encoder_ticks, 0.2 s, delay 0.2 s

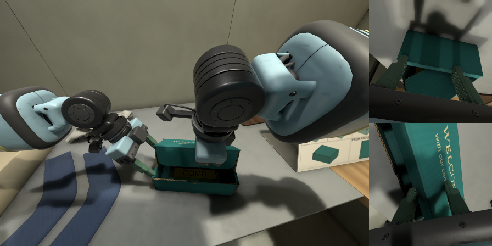R joints 143 18 -86 116 92 -91 5, 438 -12 942, 31 3 -95, 95 5 31, 46. L joints 127 56 -86 124 106 -63 158, 440 127 883, 3 -55 -84, 100 5 1, 76. Torso joints 287. Base. Head 7 39. Camera 232 10 1199, 77 9 -63, 12 -99 0
3670,2254,1066,3363,3091,1008,2102,46,3493,2691,1065,3459,3255,1336,3843,76,287,0,0,2048,2125,2492

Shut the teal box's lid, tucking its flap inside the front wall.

3660,2250,1026,3442,2990,1025,2184,44,3482,2679,1045,3459,3224,1337,3853,76,286,0,0,2048,2127,2492
